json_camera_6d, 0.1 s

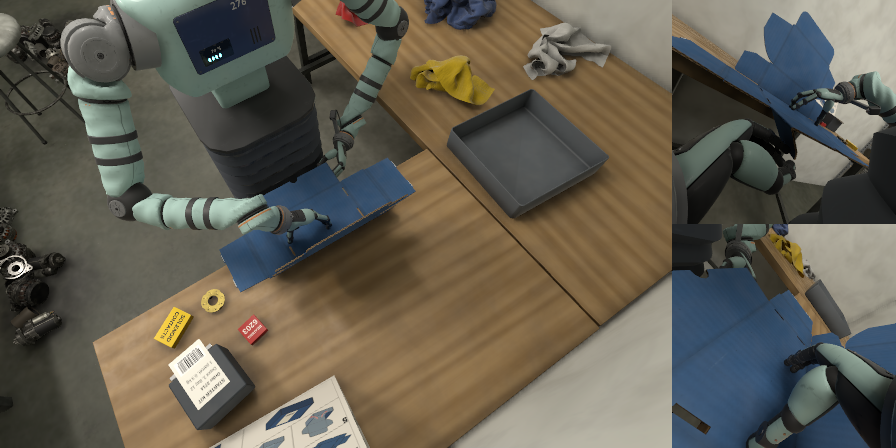R -70 20 958, 13 51 85, 90 -42 12, 81, tips 11 -12 102, 18 89 104, 2 90 105. L -50 -150 1090, -83 54 -9, -53 -74 41, 9, tips 14 -38 98, 17 -67 106, 4 -52 103. Base. Camera 1710, -6 -45 -89
{"right": {"position": [-0.070, 0.020, 0.958], "rotation": [-0.417, -0.749, 0.515, 0.900, -0.421, 0.116], "gripper": 0.081, "thumb": [0.011, -0.012, 0.102], "index": [0.018, 0.089, 0.104], "middle": [0.002, 0.090, 0.105]}, "left": {"position": [-0.050, -0.150, 1.090], "rotation": [-0.158, -0.390, -0.907, -0.528, -0.743, 0.411], "gripper": 0.009, "thumb": [0.014, -0.038, 0.098], "index": [0.017, -0.067, 0.106], "middle": [0.004, -0.052, 0.103]}, "base": [0.000, 0.000, 0.000]}

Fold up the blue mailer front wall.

{"right": {"position": [-0.071, 0.024, 0.968], "rotation": [-0.423, -0.750, 0.509, 0.899, -0.415, 0.136], "gripper": 0.081, "thumb": [0.015, -0.007, 0.103], "index": [0.018, 0.090, 0.104], "middle": [0.006, 0.092, 0.106]}, "left": {"position": [-0.069, -0.141, 1.079], "rotation": [-0.096, -0.430, -0.898, -0.521, -0.746, 0.414], "gripper": 0.000, "thumb": [0.014, -0.034, 0.098], "index": [0.017, -0.056, 0.104], "middle": [0.004, -0.055, 0.103]}, "base": [0.000, 0.000, 0.000]}
